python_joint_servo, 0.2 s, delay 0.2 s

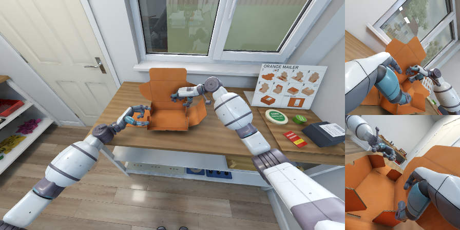R joints 55 27 -30 91 79 -67 -52, 752 -44 91, 19 31 -93, 18 92 34, 27, tips 24 25 133, 25 91 135, 9 55 93. L joints 22 44 -20 105 138 -29 -18, 622 149 114, 0 -100 -9, -98 2 -21, 50, tips 21 -10 153, 21 -106 155, 8 -54 93. Torso joints 511. Base. Head 0 48. Camera 171 0 620, 67 0 -74, 0 -100 0
right.servo_j([0.964, 0.464, -0.522, 1.595, 1.376, -1.176, -0.900])
right.gripper.move(0.027)
right.move_thumb(0.024, 0.025, 0.133)
right.move_index(0.025, 0.091, 0.135)
right.move_middle(0.009, 0.055, 0.093)
left.servo_j([0.391, 0.770, -0.354, 1.826, 2.415, -0.514, -0.310])
left.gripper.move(0.050)
left.move_thumb(0.021, -0.010, 0.153)
left.move_index(0.021, -0.106, 0.155)
left.move_middle(0.008, -0.054, 0.093)
torso.move(0.511)
base.move(0.000, 0.000, 0.000)
head.move(0.000, 0.839)

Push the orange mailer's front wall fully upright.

right.servo_j([0.958, 0.458, -0.516, 1.579, 1.390, -1.168, -0.924])
right.gripper.move(0.029)
right.move_thumb(0.024, 0.023, 0.133)
left.servo_j([0.421, 0.736, -0.364, 1.764, 2.406, -0.547, -0.324])
left.move_middle(0.009, -0.054, 0.093)
